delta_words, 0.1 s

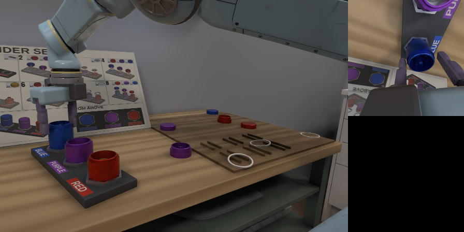R -243 135 523, 0 100 0, -46 0 -89, 60. Base. Camera 206, 1 21 98, 100 -2 0

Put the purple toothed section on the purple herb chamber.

R right 6 up 21 away 2 ccw 7 open 3 B500500500
